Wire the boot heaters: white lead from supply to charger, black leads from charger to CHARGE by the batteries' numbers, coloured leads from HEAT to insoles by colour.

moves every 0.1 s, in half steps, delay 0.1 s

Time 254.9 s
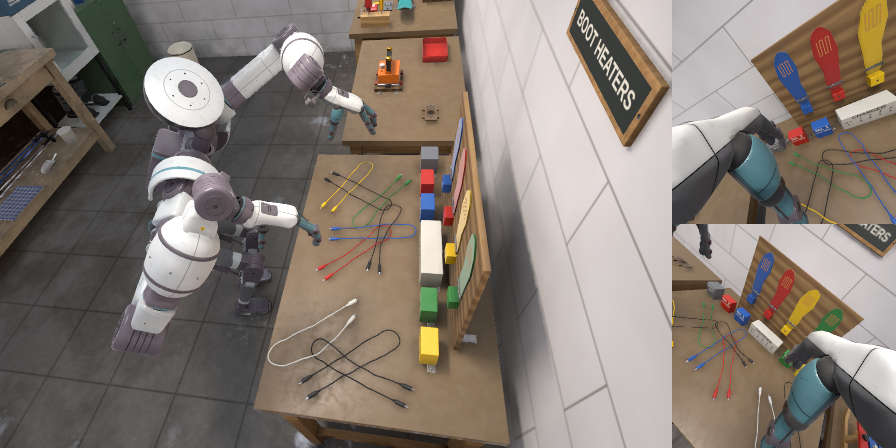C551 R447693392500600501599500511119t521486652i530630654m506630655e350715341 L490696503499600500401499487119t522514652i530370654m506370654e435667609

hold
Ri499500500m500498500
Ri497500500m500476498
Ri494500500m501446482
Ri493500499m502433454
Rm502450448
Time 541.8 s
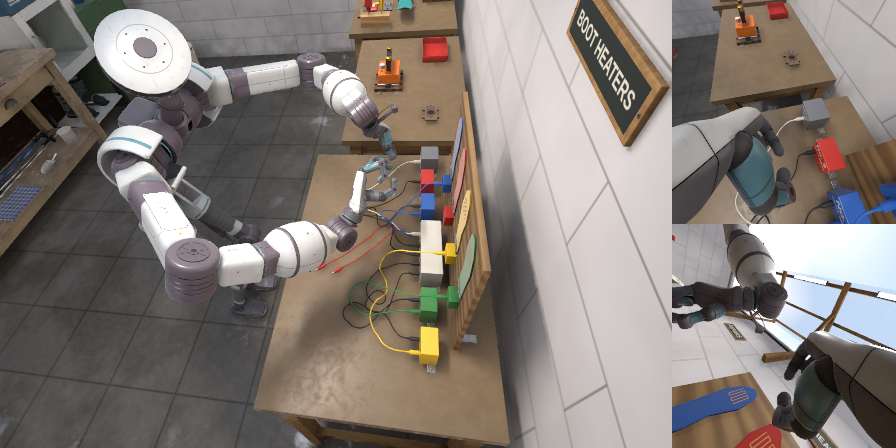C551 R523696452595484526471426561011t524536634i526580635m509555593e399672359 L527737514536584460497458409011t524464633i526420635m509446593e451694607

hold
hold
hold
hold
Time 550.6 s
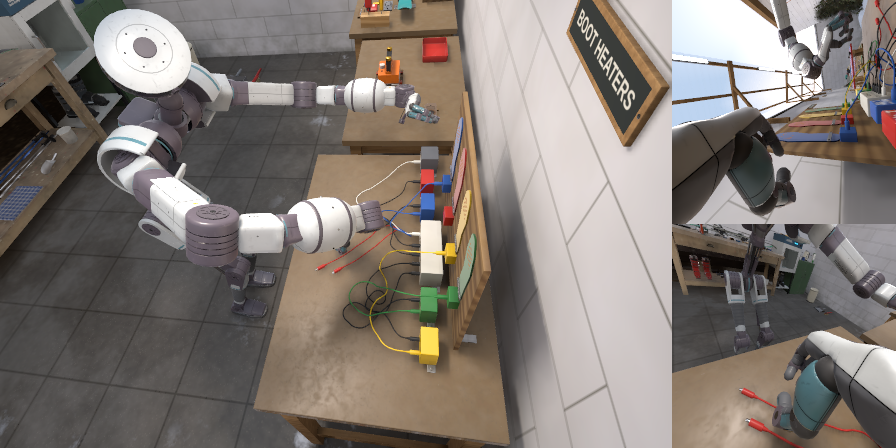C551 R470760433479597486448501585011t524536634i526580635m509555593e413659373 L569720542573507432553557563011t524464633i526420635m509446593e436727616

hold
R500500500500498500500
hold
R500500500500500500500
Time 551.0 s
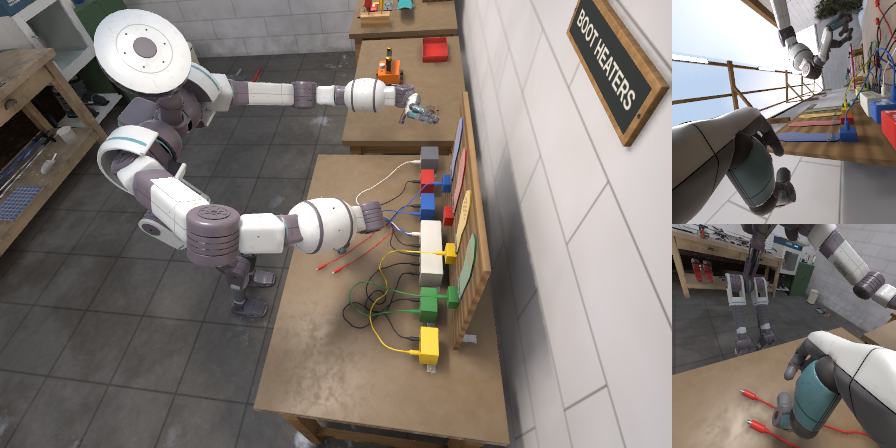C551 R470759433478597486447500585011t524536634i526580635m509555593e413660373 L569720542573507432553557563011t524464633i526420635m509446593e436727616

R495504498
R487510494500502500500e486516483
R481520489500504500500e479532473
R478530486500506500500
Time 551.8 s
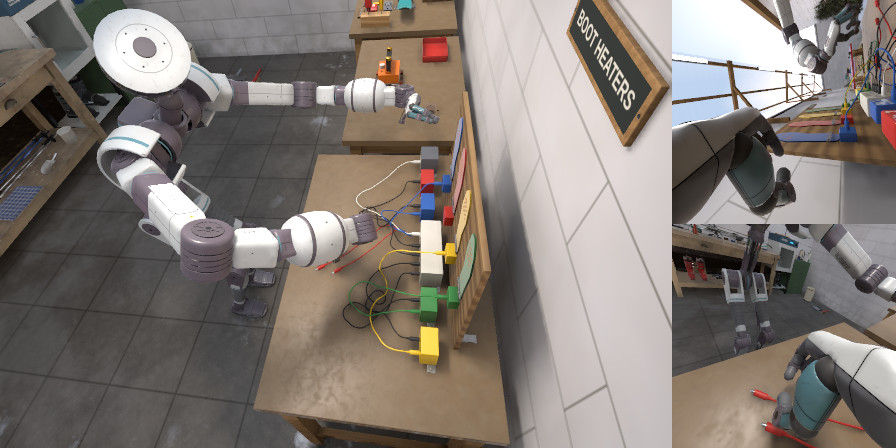C551 R464768429477596487452501588011t524536634i526580635m509555593e408666367 L569720542573507432553557563011t524464633i526420635m509446593e436727615

R483538490e482538481
R483538488e488524488
R484540491e492520492
R487538494e495516496
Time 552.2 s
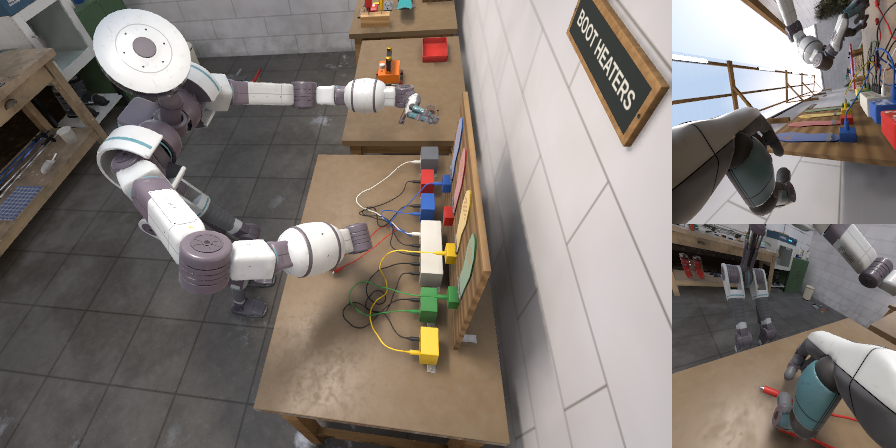C551 R460776427477596487453501588011t524536634i526580635m509555593e405673364 L569720542573507432553557563011t524464633i526420635m509446593e436727615

R489538495e502516501
R493532497
R495524498
R498516499
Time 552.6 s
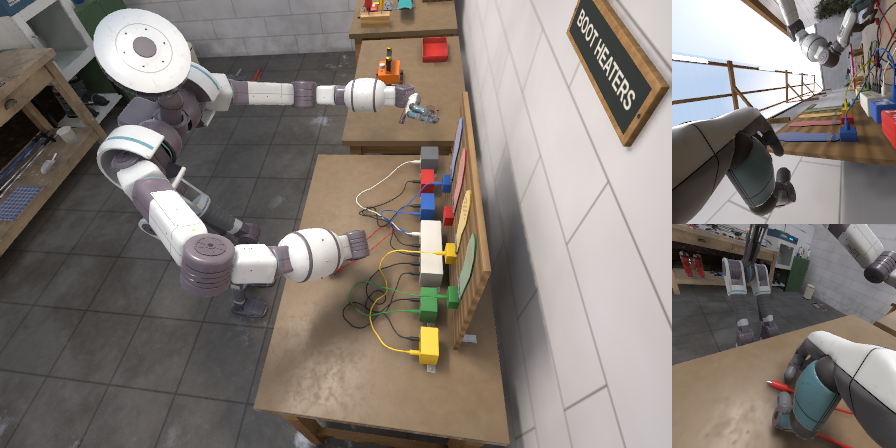C551 R458783426477596487453501588011t524536634i526580635m509555593e405676364 L569720542573507432553557563011t524464633i526420635m509446593e436727615

Rt500501500
R500506500
Ri500499500
Rt500503499i501496499m500500498
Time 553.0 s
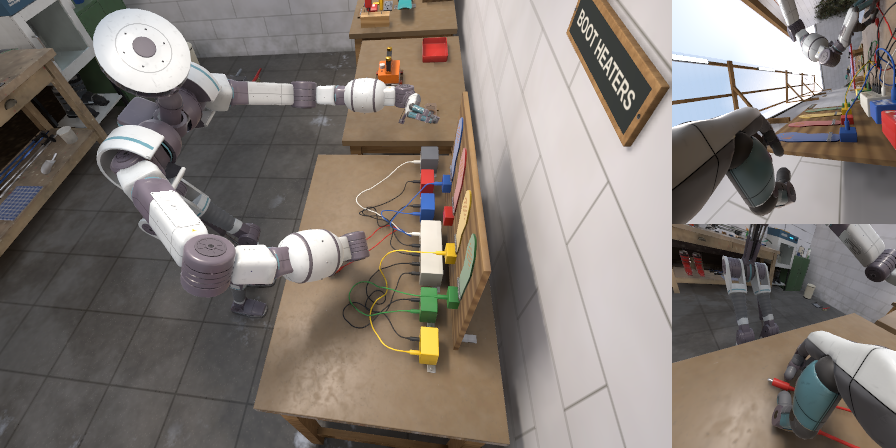C551 R458784426477596487453501588011t525536633i526580635m509555593e405677364 L569720542573507432553557563011t524464633i526420635m509446593e436727615

Rt500507497i501492497m500499496
Rt501512496i502489496
Ri501491496m500500496
Rt500508498i501493498m500500496
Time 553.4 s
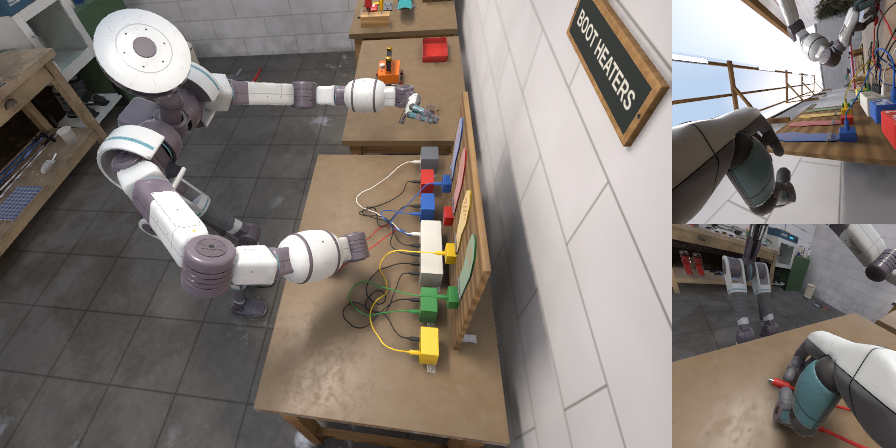C551 R458784426477596487453501588000t525544630i528572632m509554589e405677364 L569720542573507432553557563011t524464633i526420635m509446593e436727615

R500498500t500507498m500500496
R500490500t500504500i501496500m500500496
R500480500t500503500i501497500m500500496
R500466500t500501500i500499500m500500496
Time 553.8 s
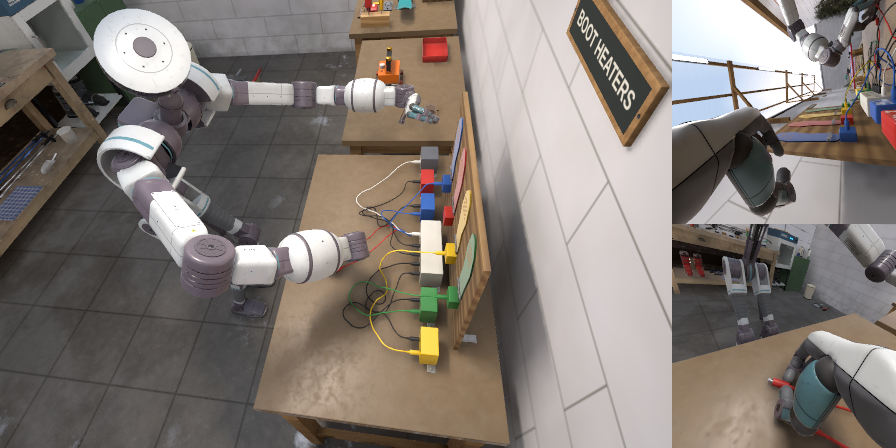C551 R458783426477596487453501588000t525545631i528572634m509554584e405677364 L569720542573507432553557563011t524464633i526420635m509446593e436727615

R500458500t500503499i500496499m500500496
R500456500t500504499m500501497
R500462500
R500478500m500501499
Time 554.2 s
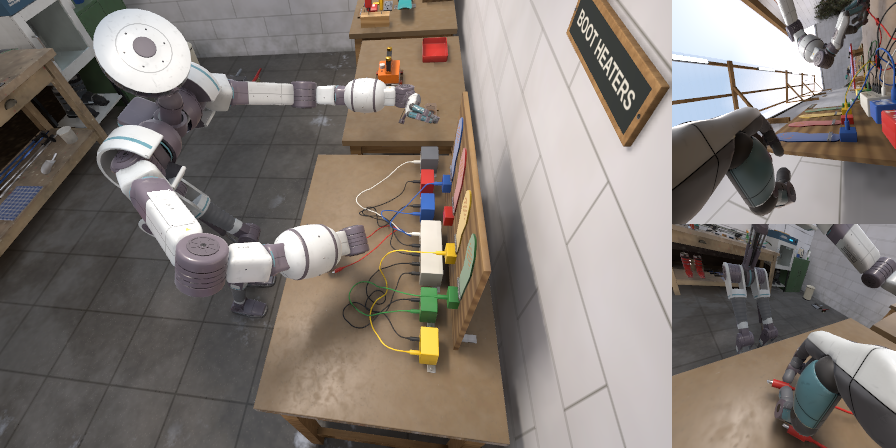C551 R458775426477597487453501588000t524545632i527572634m509555579e403673362 L569720542573507432553557563011t524464633i526420635m509446593e436727615

Ri501495498
hold
Rt501505498
R501496503500498500500
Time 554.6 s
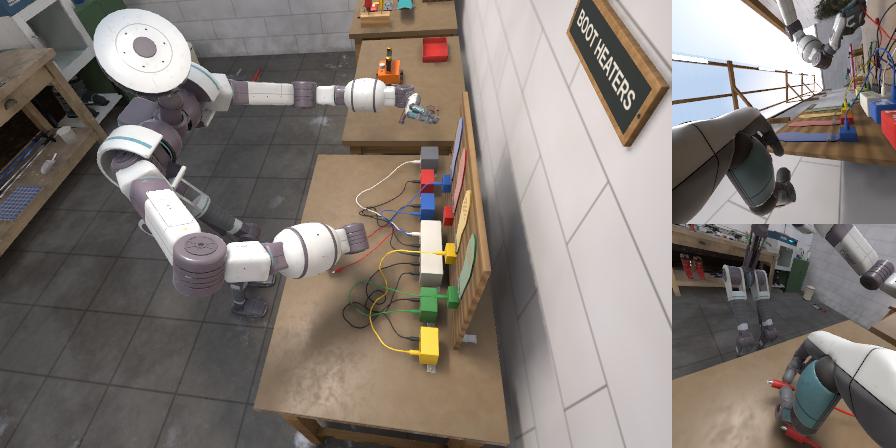C551 R458773426477596487453501588000t524545632i527571635m509555579e403672362 L569720542573507432553557563011t524464633i526420635m509446593e436727615

R507482514500494500500
R516464529499484497500
R522446545495462496500e548462545
R523438552492442494500i501495498e562452563
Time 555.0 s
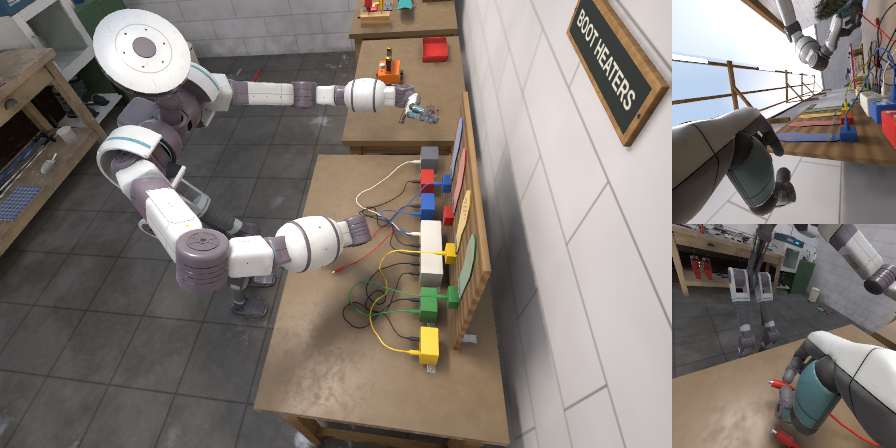C551 R460768430479597485446502584000t524545632i527571635m509555579e405670364 L569720542573507432553557563011t524464633i526420635m509446593e436727615

R522440554491430491500e563450570
R519452546491426490500t501507497i501493497e554454566
R517456540494424489500t501508496i501492496
R514462537495424487500t501507497i501493497
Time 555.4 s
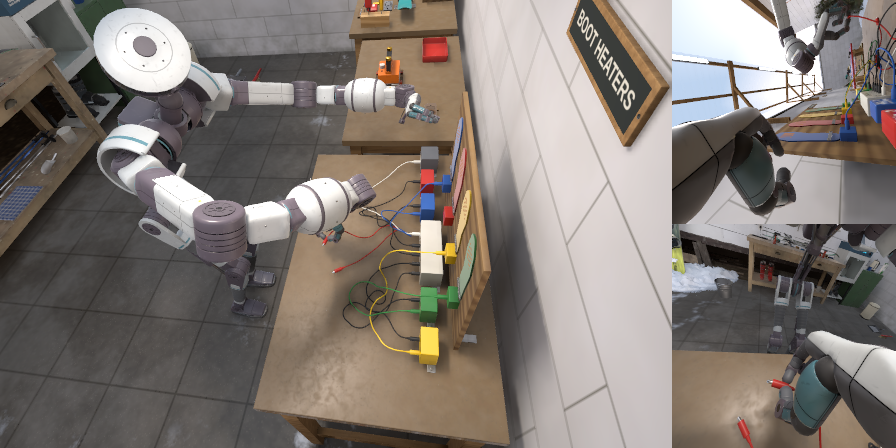C551 R465757439497596473413511548000t524545632i527571635m509555579e416661376 L569720543573507432553557563011t524464633i526420635m509446593e436727615

R515466535497424488500t501508497
R515468535499424487500t501507497
R515470535501424487500t501508497i501493496e511460529
R515470535501426487500t502509496i502491495
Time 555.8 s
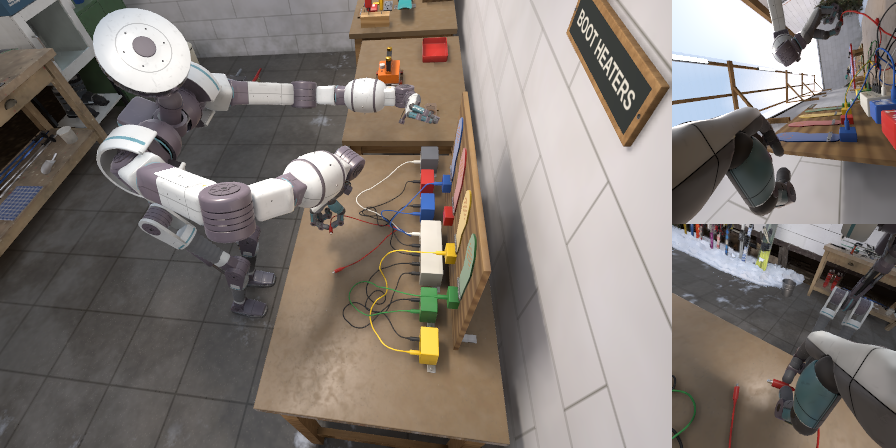C551 R469750447521595477402520497000t524545633i527571635m509555579e422654385 L569720542573507432553557563011t524464633i526420635m509446593e436727615

R515472535504426486500t502510495
R517474536506426487500t502509496
R520476538508426488500t501510495
R521478540509426489500t501511495i502489494e489480495
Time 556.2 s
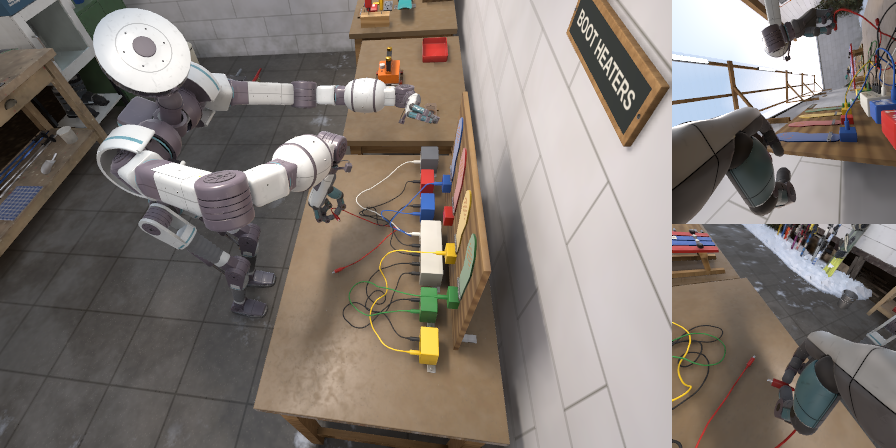C551 R473744455537593495420530448000t525545633i528571635m509555579e422647387 L569720542573507432553557563011t524464633i526420635m509446593e436727615

R526478545511426490500e488484492
R532478551510426491500t502512495i502488494e489486491
R541480566512432492500e502496505
R552484580511444494500e517498525
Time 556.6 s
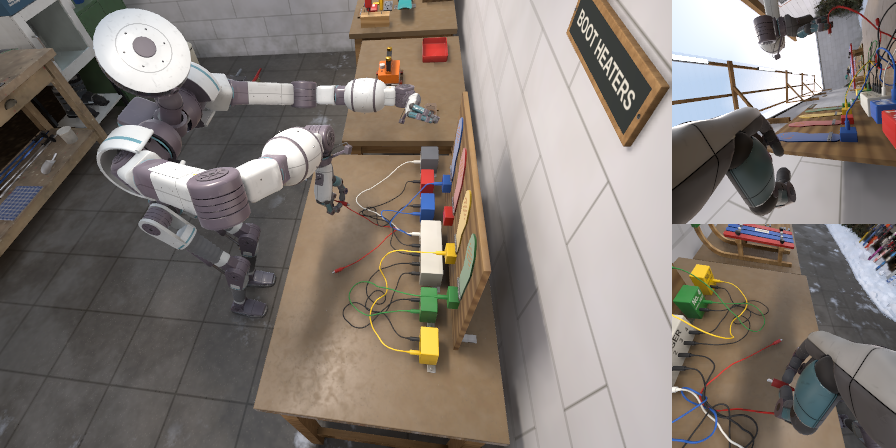C551 R479740466539589522458538418000t525546633i528571635m509555579e420644386 L569720542573507432553557563011t524464633i526420635m509446593e436727615

R567490596506466496500
R575502606503486499500
R585514608
R589526601502502501500e561526608
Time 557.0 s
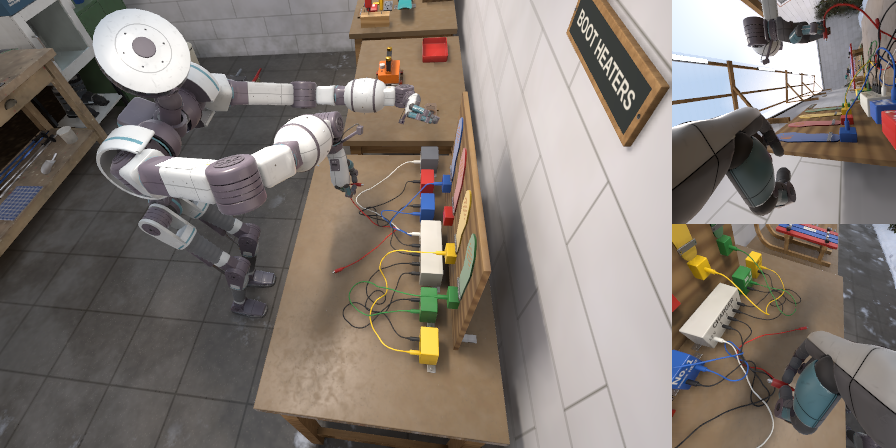C551 R492738486534588533478542412000t525546633i528571635m509555579e427645398 L569720542573507433552557563011t524464633i526420635m509446593e436727615

R591542586
R592552574
R596568556
R597580543
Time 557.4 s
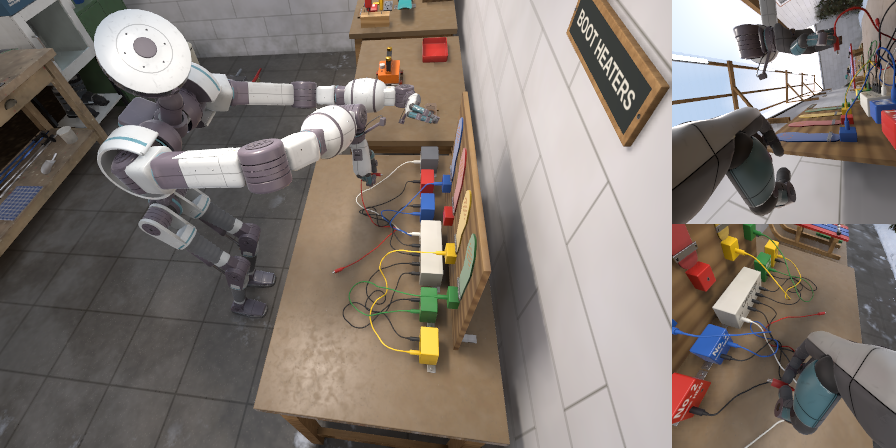C551 R511747503533588533477542412000t525546633i528571635m509555579e439653419 L569720542574507433553557563011t524464633i526420635m509446593e436727616

R598592526501502498500
R596594516
R588592504501502498500
R575582498
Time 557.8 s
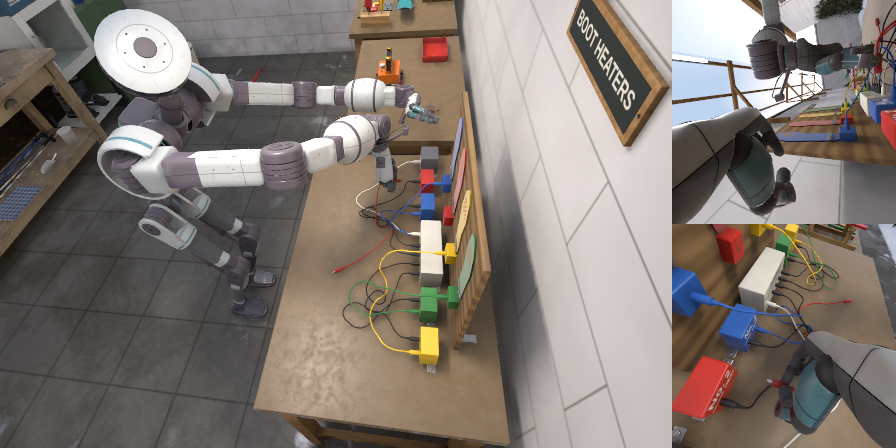C551 R530765509532589533477542412000t525546633i528571635m509555579e446668436 L569720542574507433552557563011t524464633i526420635m509446593e436727616

R555562494
R533540495
R515518496
hold
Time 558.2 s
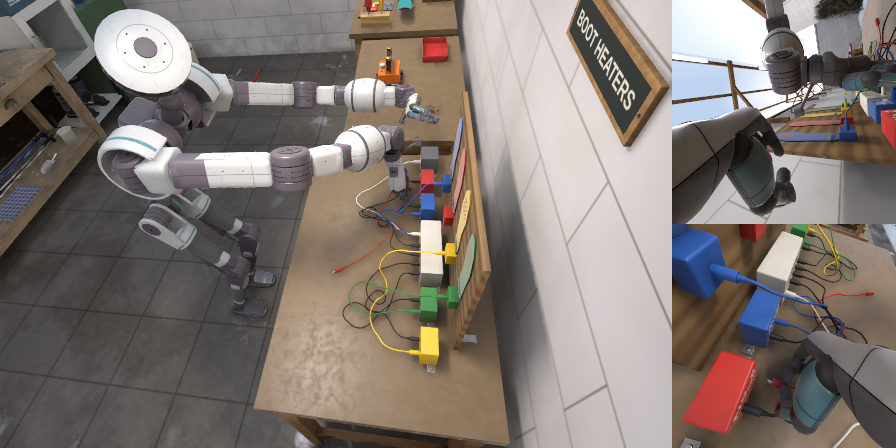C551 R540776508533588534477542412000t525546633i528571635m509555579e447680446 L569720542573507433552557563011t524464633i526420635m509446593e436727616

Rt501508496i501491495
Rt501505498i501495497
hold
R502500501
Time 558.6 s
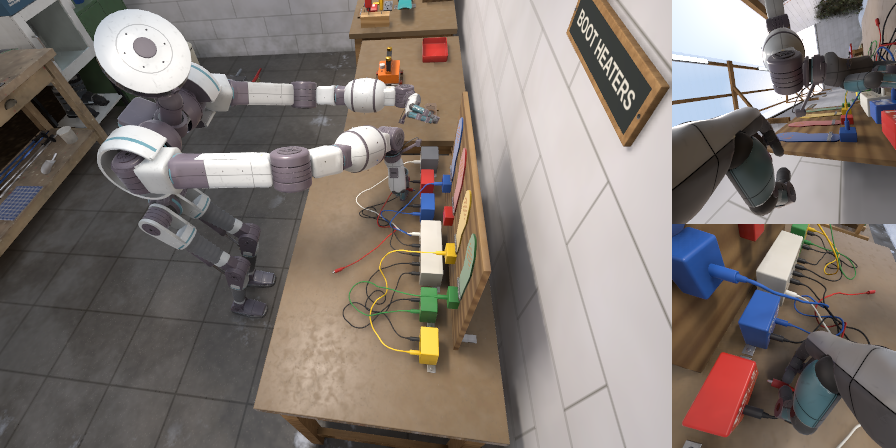C551 R541776508534588533476542412000t525545633i527571635m509555579e447681446 L569720542573507432553557563011t524464633i526420635m509446593e436727616

R509500504500496504500
R517500506501492507500
R518502504
R517500501
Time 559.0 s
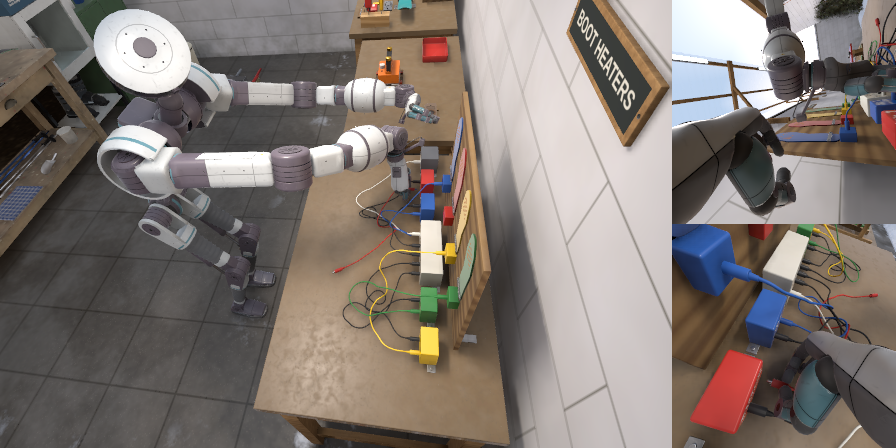C551 R543776509530589535478542412000t525545633i528571635m509555579e447682448 L569720542573507432553557563011t524464633i526420635m509446593e436727616

R515500500500500500500
R514498498
R512500499e499516508
R512500499e498518504
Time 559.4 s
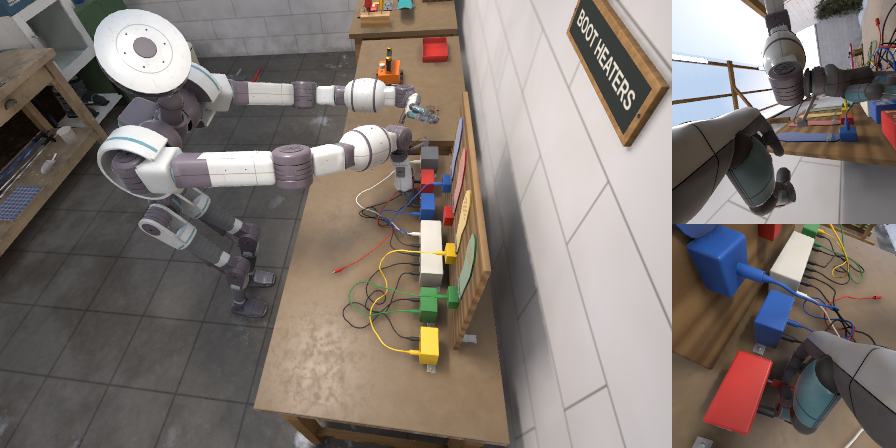C551 R546776508529589535478542412000t525545633i528571635m509555579e447684451 L569720542573507432553557563011t524464633i526420635m509446593e436727616

Rt501506497i500494497
Rt502507497i501492496
Rt502508496i501491495
Rt503509496i502490495
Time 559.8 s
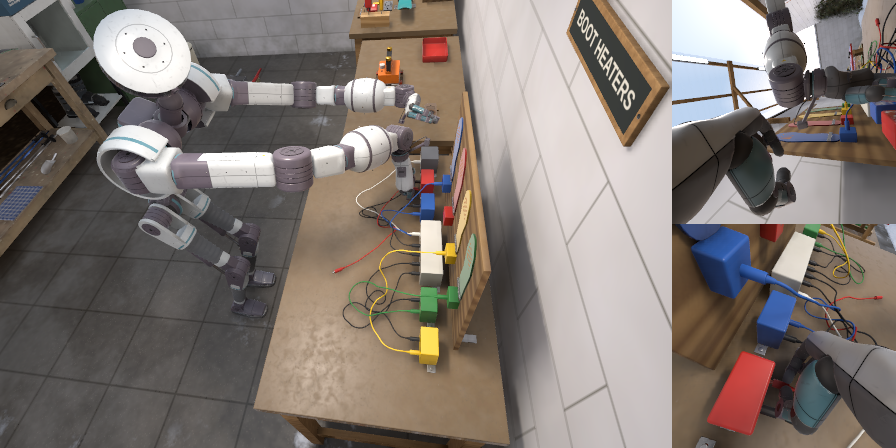C551 R546776509529589535478542412000t524545633i527571635m509555579e447686452 L569720542573507432553557563011t524464633i526420635m509446593e436727615

R505500498t503513494i502487493
R510500498t504521488i504479487m500500501
R512500497t505526484i506475483e499518506
R517502497e497522507
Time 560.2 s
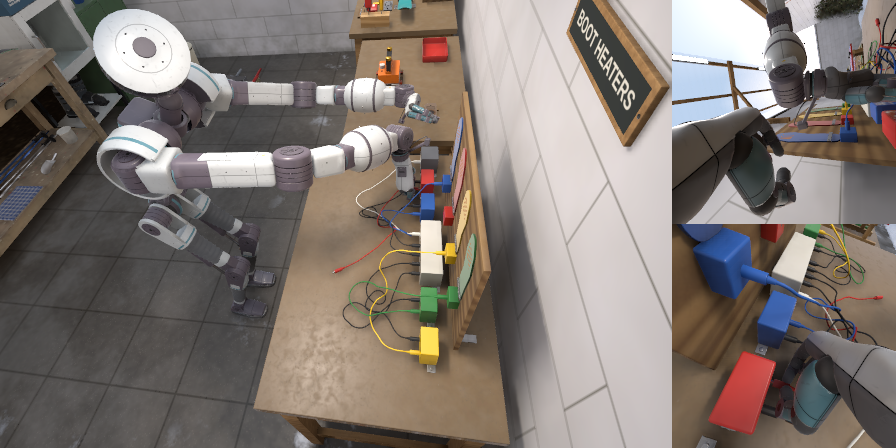C551 R547776509530589535478542412000t524546633i527571635m509555579e447686452 L568720542573507432553557563011t524464633i526420635m509446593e436727616

R517504497t506526484i506474482e498520510
R520504496m500500499e497516512
R520502494e499516513
Rt505526484i506475483
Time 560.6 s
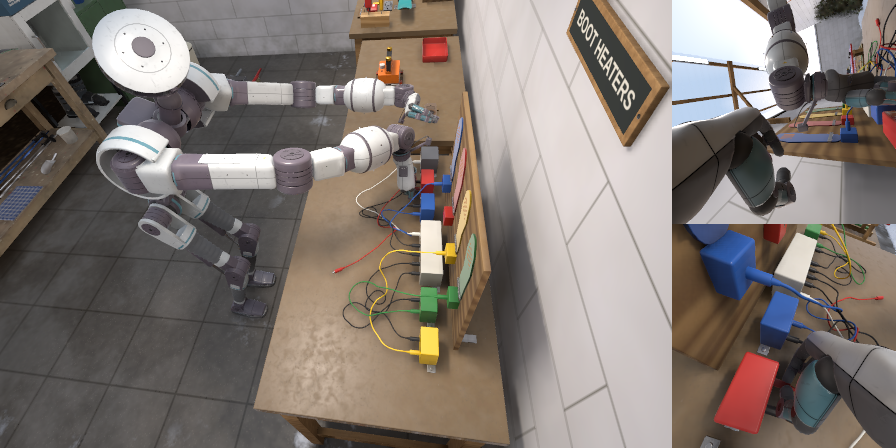C551 R548776509530589535478542412000t523547633i527571635m509556579e447690453 L568719542573507432553557563011t524464633i526420635m509446593e436727615

R515504496
hold
hold
R505502498
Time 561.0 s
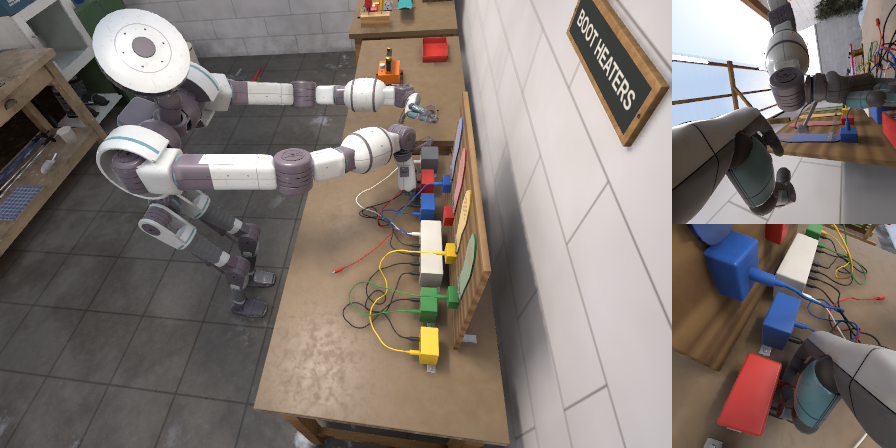C551 R549776508530589535478542412000t523547632i527572636m509555579e447691454 L568720542573507432553557563011t524464633i526420635m509446593e436727615

R498502499e500508491
R497502501
hold
hold
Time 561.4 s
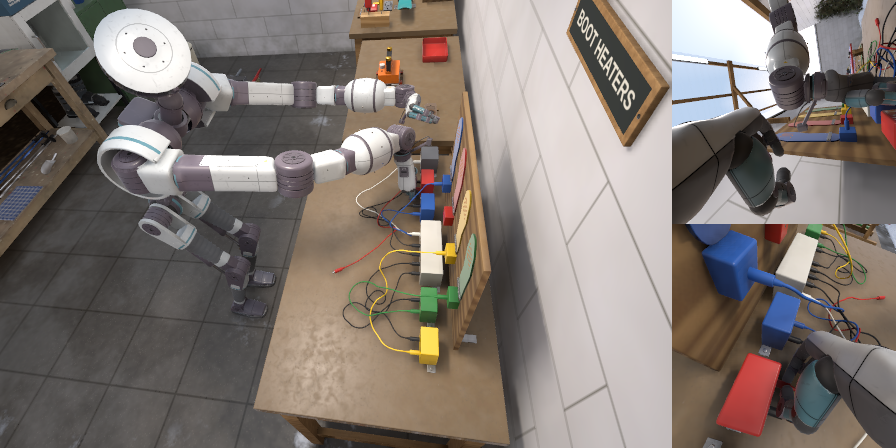C551 R549776508530589535478542412000t523547633i527571635m509555579e447692452 L569720542573507432553557563011t524464633i526420635m509446593e436727615

hold
hold
hold
hold
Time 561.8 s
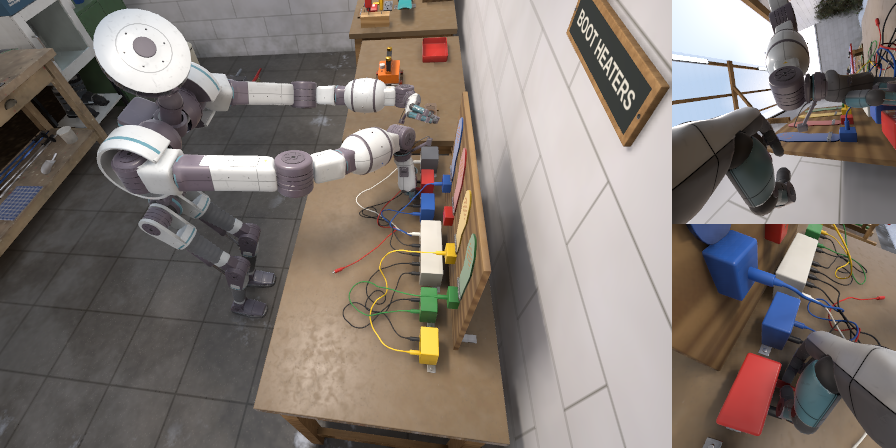C551 R549776508530589535478542412000t523547633i527571635m509555579e447692452 L569720542573507432553557563011t524464633i526420635m509446593e436727615

hold
R503500499t503519489i504481489
R505500498t501506497i501494497e498512504
R503496497t500499500i500500501e499514497
R502488495i500501500e499508488
R500478489t500499500
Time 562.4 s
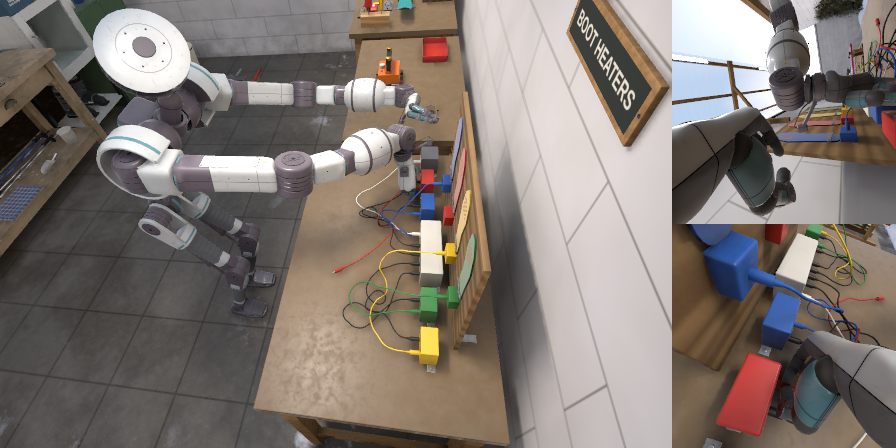C551 R549775508530589535478542412000t523546633i527572636m509555579e446694452 L568720542573507432553557563011t524464633i526420635m509446593e436727615

R496466485500498500500t500499500i500501499 L498500499
R489458480500494500500t501496500i500503499m500499502 L480500500
R480452476501488498500t501493500i499506500m500499507 L460502497
R465436460501484498500t501492500i499506500 L432506485
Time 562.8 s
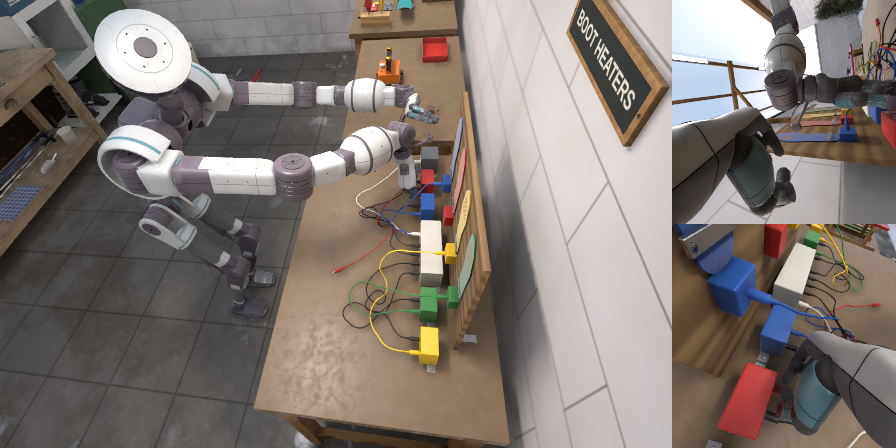C551 R548770505529589535480542411000t523544633i527574635m509555579e447691446 L568720542573507433552557563011t524464633i526420635m509446593e435728617

R451422443503484497500m500500508 L415508471e437528562
R445416427517494501500i500502500m500500507 L407514452502500505500e438522560
R444420420531506505500m500500506 L411514439505498513500e449510552
R451428414543520511500m500500504 L420518429510498522500e462494546
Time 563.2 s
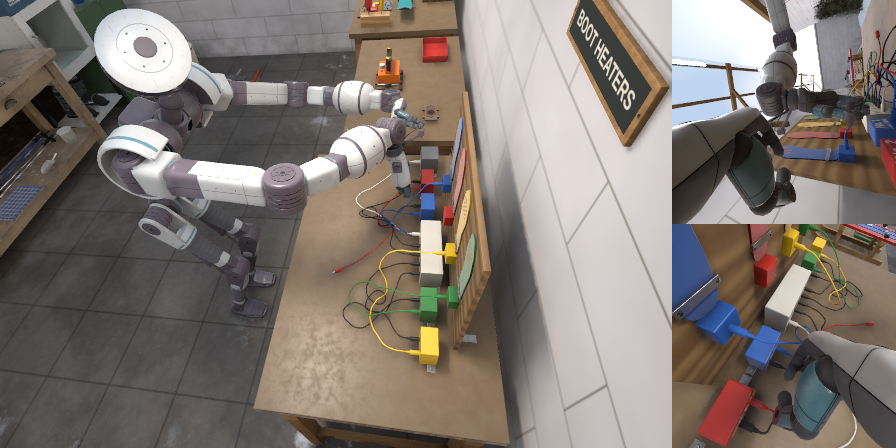C551 R539755496528587541488546412009t524537633i526579636m509554588e443682423 L552722537574509433551558564011t524464633i526420635m509446593e423733629

R454434416551528514500 L428520426512498527500e477476542
R460444419556534516500 L435522425514498533500
R464448423558538517500 L440520423516496538500
R469452423560540518500 L444520420517496540500
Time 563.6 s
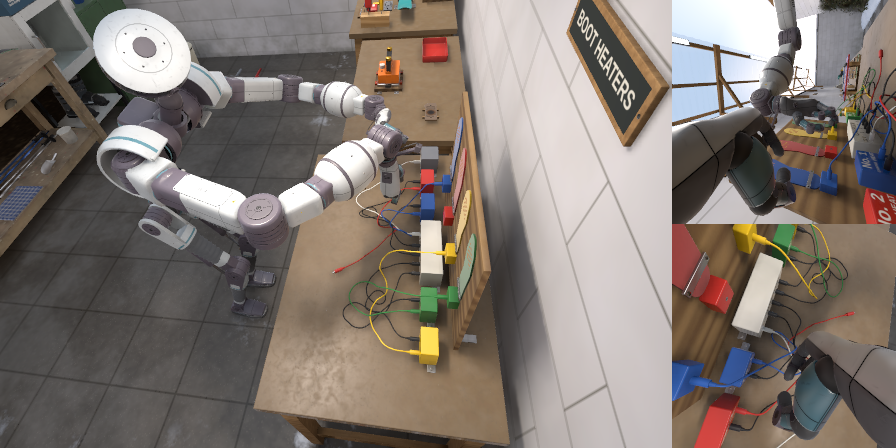C551 R529740480532572562471570434010t524536633i526580636m509554592e431682395 L537727522572528437538561570011t524464633i526420635m509446593e418729637

R472456426560540518500 L445520421517496540500
R478464431555536518500 L453520429515498540500e541412501
R483470440551532518500 L460518436514498537500e543414491
R487474446546530519500 L464520442515496535500e548408482
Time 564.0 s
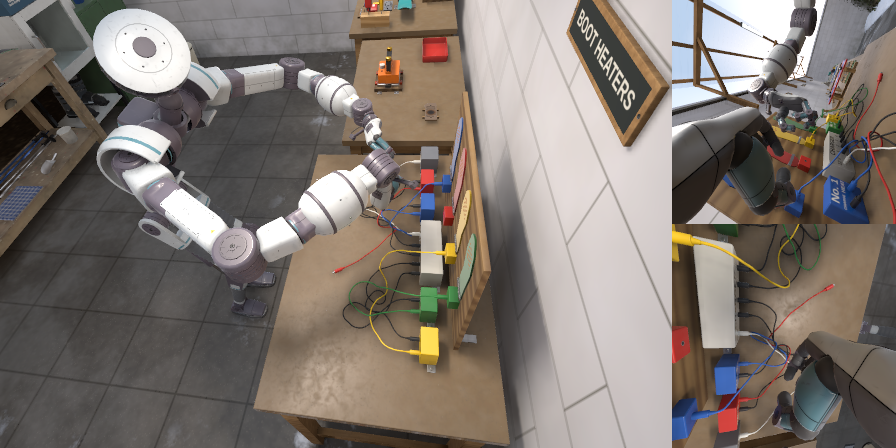C551 R524730466544549576449583477010t524536633i526580636m509554592e417690376 L526733506563554443518561577011t524464633i526420635m509446593e424712640

R490474449545530518500 L466516443513496534500e552394473
R488476449545528518500 L466518443513496534500e554388463
R491476448546526519500 L466518439512498536500e554384452
R492476444546528519500 L466520439514496537500e557378436
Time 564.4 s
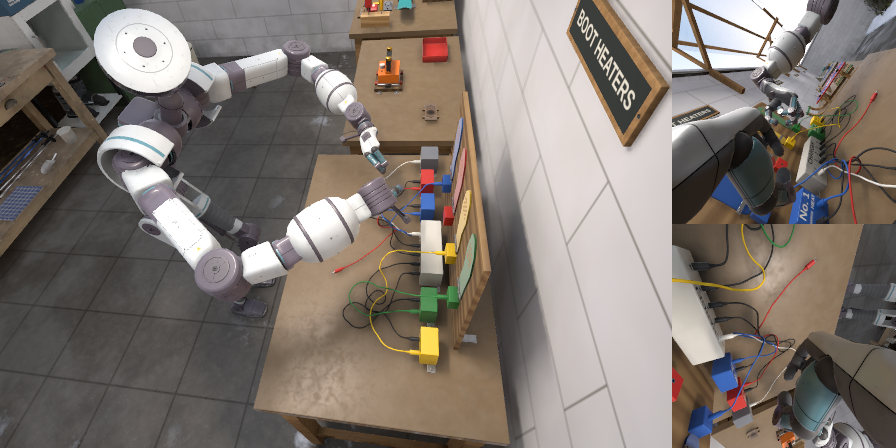C551 R522724455555530578438577514010t524536633i526580636m509554592e406697366 L518738494549572450502556583011t524464633i526420635m509446593e434693635

R496474441550528520500 L465520436515496540500e554370423
R498476436555530524500 L463524431515494544500
R500472430558530526500 L462524424515494546500
R504476427560530527500 L461532421516494547500
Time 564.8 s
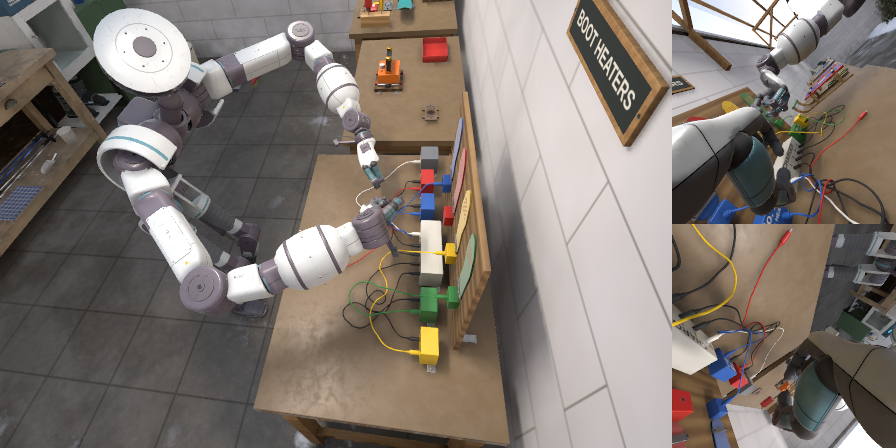C551 R521717443567513573434555551010t524536633i526580636m509554592e396704360 L510742481528586458485547587011t524464633i526420635m509446593e445669620

R509474425562528528500 L462532419516494547500
R514476425564526529500 L462530418515494546500
R518478425567524527500 L461534417515494546500
R525480424567522526500 L461536417513494545500
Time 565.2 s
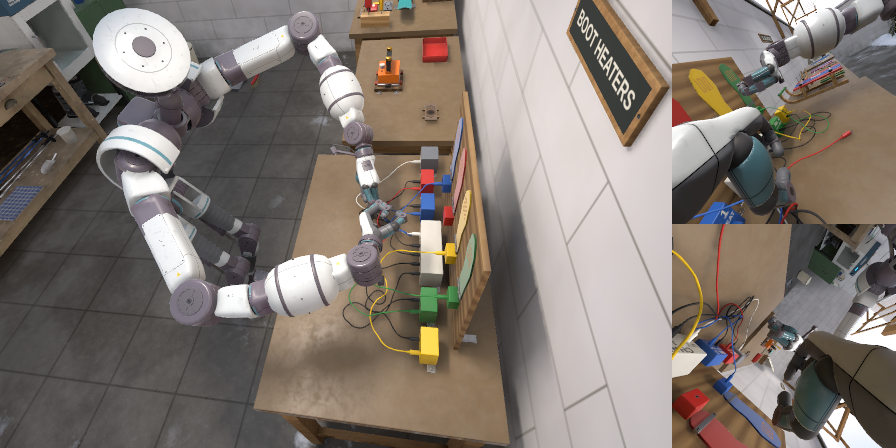C551 R523711427579500561440514578010t524536633i526580636m509554592e387712357 L501749465500595468468530590011t524464633i526420635m509446593e453654596

R530482423566520523500 L461536415512494542500
R537484422567518521500 L461540415510496542500e520526402
R544484421565516520500e506550527 L461540415510496537500e518536405
R554490419564516518500e520544533 L461546415508496532500e513542407
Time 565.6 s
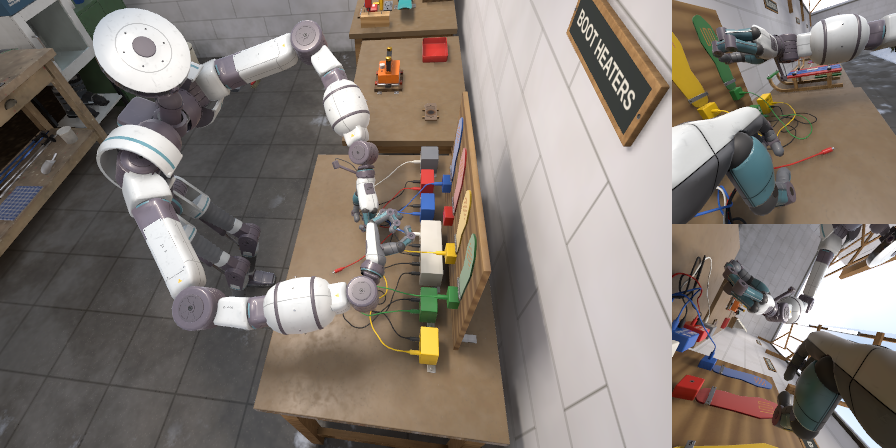C551 R529706411588490547453466581010t524536633i526580636m509554592e384723359 L492756447471592475458511590011t524464633i526420635m509446593e458654574

R563486418557516514500e532536541 L463546416505496524500
R569496428543516511500e546526545 L465552427
R571498440530516507500 L471550441500498504500
R558498463516514503500 L481538465
